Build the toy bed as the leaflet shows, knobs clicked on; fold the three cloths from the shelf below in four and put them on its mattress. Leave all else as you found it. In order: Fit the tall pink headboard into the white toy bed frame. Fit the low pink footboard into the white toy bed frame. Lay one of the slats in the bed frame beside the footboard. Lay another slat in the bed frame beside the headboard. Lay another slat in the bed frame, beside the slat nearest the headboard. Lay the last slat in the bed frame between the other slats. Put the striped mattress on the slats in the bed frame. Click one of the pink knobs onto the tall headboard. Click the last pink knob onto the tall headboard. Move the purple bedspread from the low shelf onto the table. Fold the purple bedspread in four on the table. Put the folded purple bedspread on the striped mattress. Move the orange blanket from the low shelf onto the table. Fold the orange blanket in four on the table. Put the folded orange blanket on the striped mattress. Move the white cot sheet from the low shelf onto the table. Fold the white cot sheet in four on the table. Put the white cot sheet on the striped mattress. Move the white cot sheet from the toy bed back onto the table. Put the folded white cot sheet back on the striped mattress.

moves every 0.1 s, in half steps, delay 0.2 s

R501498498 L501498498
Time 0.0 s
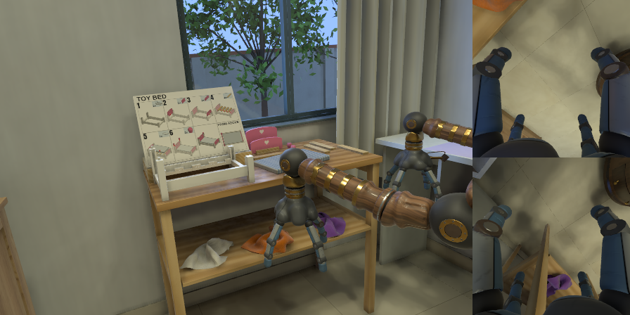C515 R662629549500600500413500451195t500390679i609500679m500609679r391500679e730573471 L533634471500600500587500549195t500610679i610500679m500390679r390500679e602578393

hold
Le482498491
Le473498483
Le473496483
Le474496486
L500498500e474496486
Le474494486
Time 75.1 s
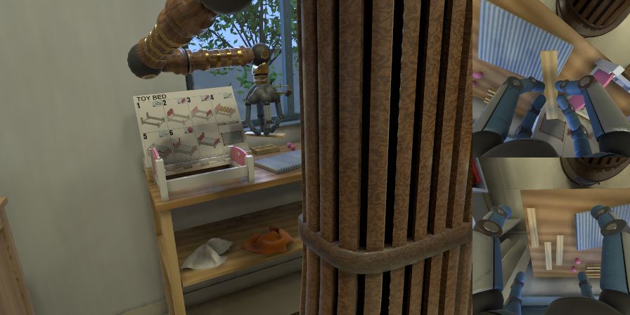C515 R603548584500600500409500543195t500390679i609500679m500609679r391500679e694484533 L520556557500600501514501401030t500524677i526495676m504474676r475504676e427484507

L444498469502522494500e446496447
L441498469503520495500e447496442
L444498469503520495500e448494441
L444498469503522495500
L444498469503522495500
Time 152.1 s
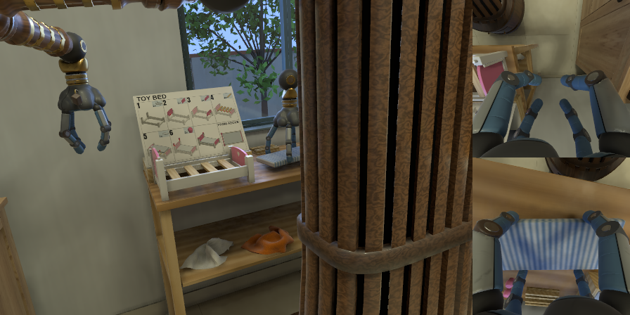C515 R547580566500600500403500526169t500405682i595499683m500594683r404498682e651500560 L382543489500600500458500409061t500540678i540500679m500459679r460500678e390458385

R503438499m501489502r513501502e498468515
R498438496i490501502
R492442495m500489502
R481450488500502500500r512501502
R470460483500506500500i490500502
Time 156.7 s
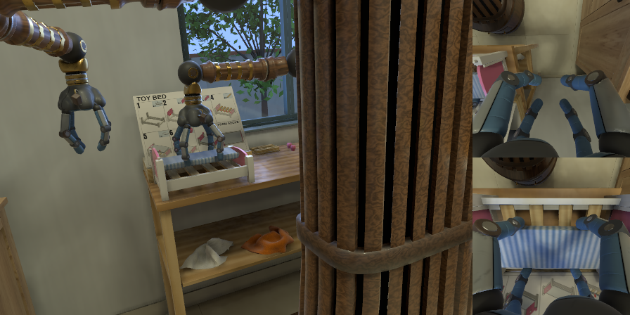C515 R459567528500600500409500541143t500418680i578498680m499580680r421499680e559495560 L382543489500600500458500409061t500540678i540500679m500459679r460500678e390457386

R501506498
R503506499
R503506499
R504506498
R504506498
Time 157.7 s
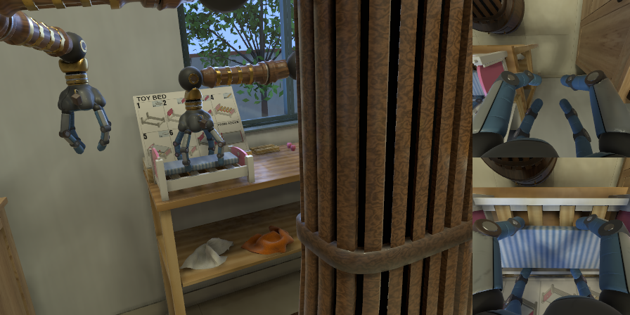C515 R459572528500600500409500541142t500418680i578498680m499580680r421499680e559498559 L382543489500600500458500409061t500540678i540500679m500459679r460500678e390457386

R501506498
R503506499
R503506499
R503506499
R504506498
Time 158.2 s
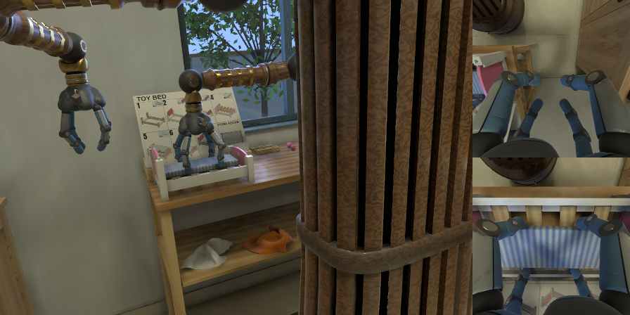C515 R459574528500600500409500541142t500418680i578498680m499580680r421499680e559499558 L382543489500600500458500409061t500540678i540500679m500459679r460500678e390457386

R504506498
R503498499
Rr511498500
Ri493501500
hold
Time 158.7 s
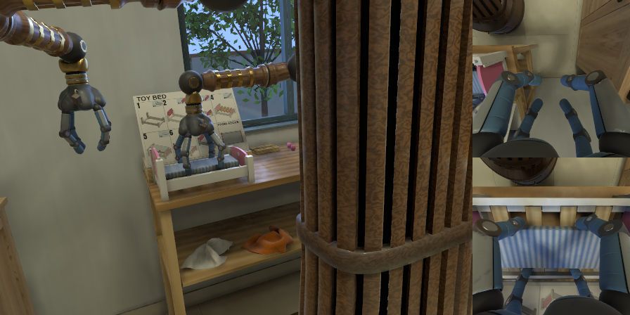C515 R459575528500600500409500541142t500419680i578498680m499580680r421499680e559500558 L382543489500600500458500409061t500540678i540500679m500459679r460500678e390457386

Rm501487500
hold
Rt500505500i496501500m501492500r506499500
Rt500501500i499500500m500499500r501500500
Rt500499500i501500500m500501500r499500500
Rt500499500i501500500m500501500r498500500
Rt500498500i502500500m500502500r498499500
Rt500498500i503501500m500502500r498499500
Rt500493500i509502500m501508500r492499500
Rt500486499i517503499m502516499r484499499
Rt500482498i521503498m502521498r478499498
Rt500484498i520502498m501520498r480499498
Rt500482497i518501498m501519497r482500497
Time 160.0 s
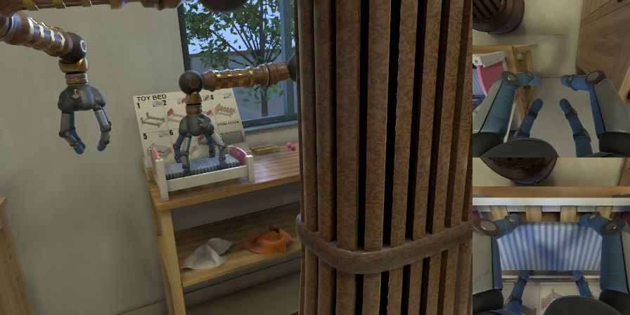C515 R459575528500600500409500541163t500408680i589499680m499591680r410500680e559500558 L382543489500600500458500409061t500540678i540500679m500459679r460500678e390457386

Rt500487497i515500496m500515495r486500495
Rt500483492i515499492m499520489r480501490
Rt500477484i524499484m498529481r471502482
R503498499t500468476i534499478m498539474r461502475
Rt500466475i540498474m496542472r456504471
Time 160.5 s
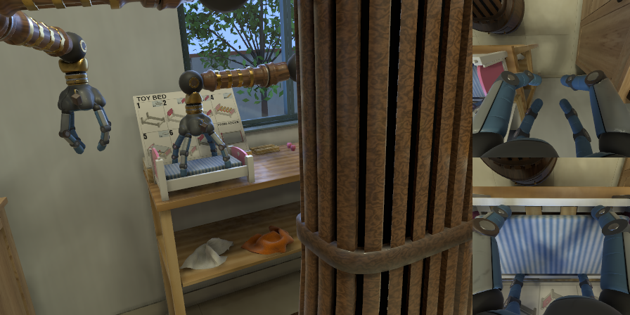C515 R459575528500600500409500541195t500390678i610501678m501608679r393499679e559500558 L382543489500600500458500409061t500540678i540500679m500459679r460500678e390457386

Rt500491493i514499492m500511494r486501491
Rt500501500i504500498m500503498r497500498
Rt500502502i499500500m501498501r502499501
Rt500502502i498500501
Rt500501501
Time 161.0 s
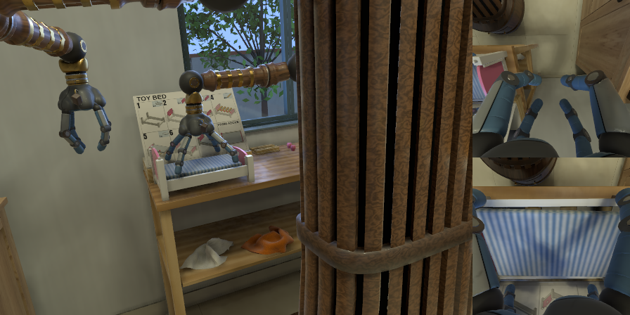C515 R459575528500600500409500541195t500362657i640500660m500639661r360500661e559500558 L382543489500600500458500409061t500540678i540500679m500459679r460500678e390457386

R502496497
hold
R503496499
hold
R503496499
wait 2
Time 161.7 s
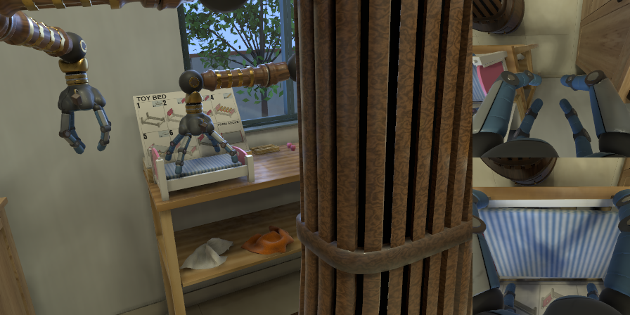C515 R459574528500600500409500541195t500363659i638500662m500638662r362500662e559499558 L382543489500600500458500409061t500540678i540500679m500459679r460500678e390457386

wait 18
R503492499
R503484499
R503476499
R503470499
R503464499
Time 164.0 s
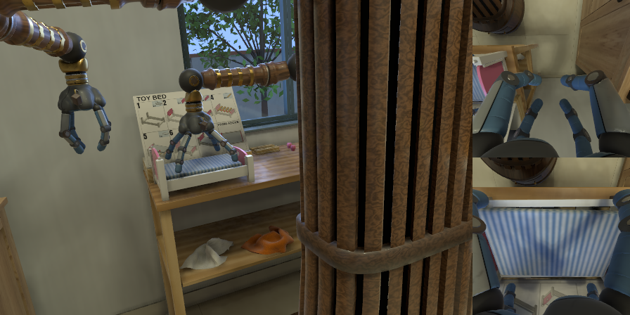C515 R459573528500600500409500541195t500363659i638500662m500638662r362500662e559499558 L382543489500600500458500409061t500540678i540500679m500459679r460500678e390457386

R506460499
R507456500
R509456501e496476510
R506462502
R507470500
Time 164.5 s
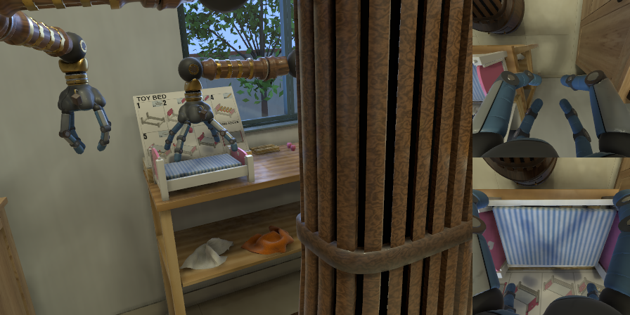C515 R460563528500600500409500541195t500363659i638500662m500638662r362500662e559495560 L382543489500600500458500409061t500540678i540500679m500459679r460500678e390457386

R506476499
R504482500
R503490499
R503496499
hold
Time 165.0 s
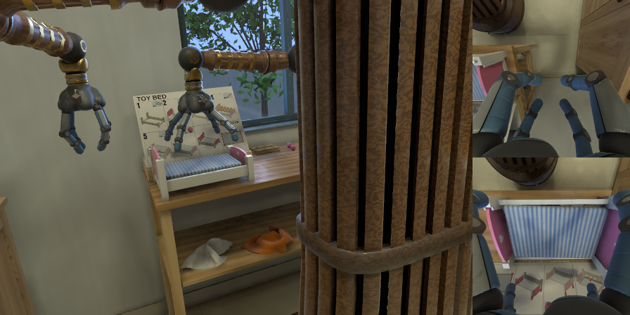C515 R461555529500600500409500541195t500363659i638500662m500638662r362500662e560491562 L382543489500600500458500409061t500540678i540500679m500459679r460500678e390457386

hold
Rt500501501i499500501m500499501r501500501
Rt500507507i492500506m500492506r508500506
Rt500517514i482500512m500482512r518500512
Rt500523516i476500514m500476514r524500514
Rt500520512i480500511m500480511r520500511
Rt500512506
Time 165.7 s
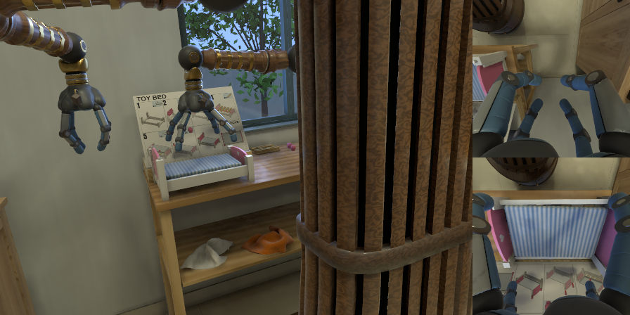C515 R461555529500600500409500541195t500371667i630500668m500630668r370500668e560491562 L382543489500600500458500409061t500540678i540500679m500459679r460500678e390457386

hold
Rt500501501
Rt500498501
R507498500t500504500i493500500m500493500r507500500
R516498505t500511499i488500500m500488500r512500500
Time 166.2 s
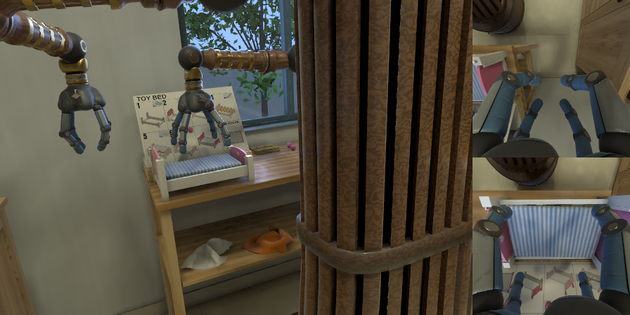C515 R461555529500600500409500541195t500392679i610500678m500610678r390500678e560491562 L382543489500600500458500409061t500540678i540500679m500459679r460500678e390457386

R527498510t500511499i488500500m500488500r512500500
R536498514t500508500i488500500m500488500r512500500
R546498517t500506500i488500500m500488500r512500500e537500516
R557498522t500505500i488500500m500488500r512500500e548500519
R563496524t500506500i488500500m500488500r512500500e555504518
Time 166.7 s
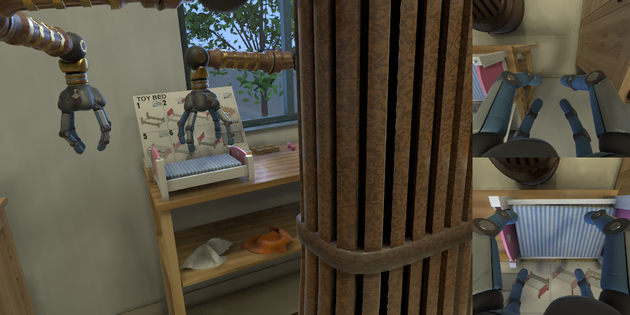C515 R467555531500600500409500541169t500404679i593500679m500593679r407500679e565492564 L382543489500600500458500409061t500540678i540500679m500459679r460500678e390457386

R563498524t500507500i488500500m500488500r512500500e556506517
R563498524t500509500i488500500m500488500r512500500e555506514
R563498524t500509500i488500500m500488500r512500500e556504512
R563498524499502497500t500510500i488500500m500488500r512500500e557506511
R563498524t500510500i488500500m500488500r512500500e557504511
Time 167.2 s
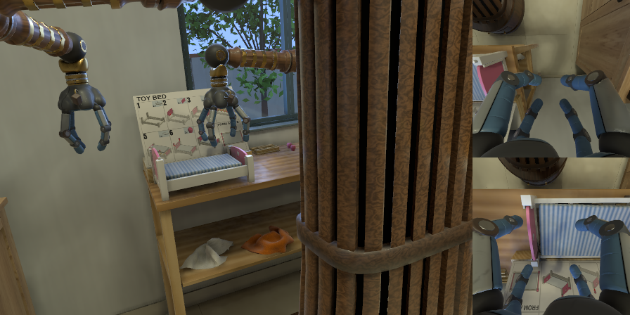C515 R483555538499600500409499541138t500416679i574500679m500574679r426500679e581494569 L382543489500600500458500409061t500540678i540500679m500459679r460500678e390457385

R562498525t500510500i488500500m500488500r512500500e558500509
R562498525500500500500t500510500i488500500m500488500r512500500e560500507
R563498524t500512500i488500500m500488500r512500500e561500506
R562498525t500512500i488500500m500488500r512500500e560500503
R559498531t500512500i488500500m500488500r512500500e557498501
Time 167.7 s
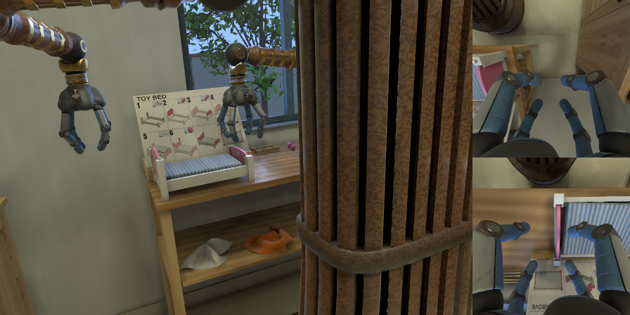C515 R500555545499600500409499542103t500433679i556500679m500556679r444500679e599494572 L382543489500600500458500409061t500540678i540500679m500459679r460500678e390457385

R555502533t500512500i488500500m500488500r512500500e555498500
R553502536t500512500i488500500m500488500r512500500e550494499
R550502541t500512500i489500500m500489500r511500500
R546504546t500512500i494500500m500494500r505500500
R543506549t500512500i496500500m500496500r504500500
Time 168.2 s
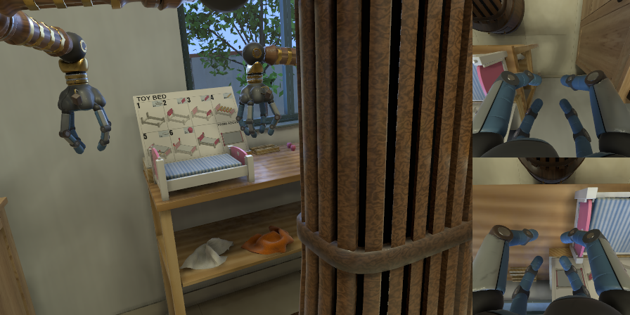C515 R514555553499600500409499542069t500451679i539500679m500539679r461500679e617494572 L382543489500600500458500409061t500540678i540500679m500459679r460500678e390458385

R540506552t500502499i496500499m500496499r504500499
R538506553t500504498i489500496m500489496r511500496
R538506553t500504500i499500500m499500500r501500500
R539506554t500505499i495500498m500495498r504500498e533488497
R539506554t500509497i490500495m500490495r510500495e530486498
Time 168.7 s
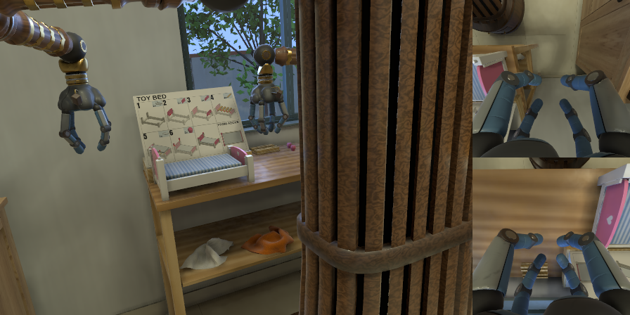C515 R525557567500600500409500542046t500464678i529500678m500529678r471500678e629493570 L382543489500600500458500409061t500540678i540500679m500459679r460500678e390458385

R539506554t500499501i503500501m500503501r497500501e527490496
R538508553500502500500t500498502i508500503m500508503r493500503e525494495
R538508553
R539506554
R539506554
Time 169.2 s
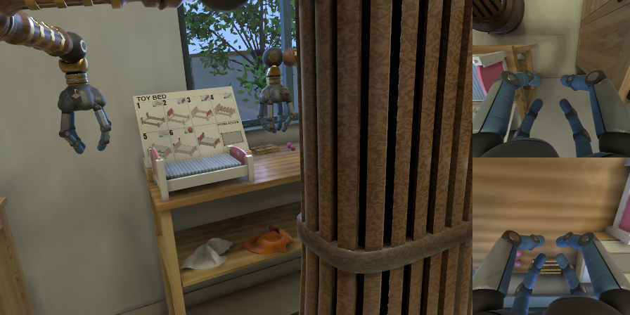C515 R536559584500600499410500543042t500468679i529500678m500529678r471500678e639491569 L382543489500600500458500409061t500540678i540500679m500459679r460500678e390457385

R539506554
R537506554
R537506554e514486500
R539506554e513490499
R539506554e511494498
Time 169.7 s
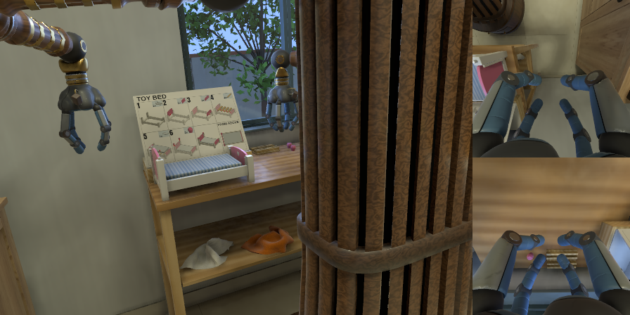C515 R545561597500600499409500543044t500468679i531500678m500531679r469500678e645490567 L382543489500600500458500409061t500540678i540500679m500459679r460500678e390458385

R538508553e508496498
R535512549e506498499
R530520538
R520530525
R510538511
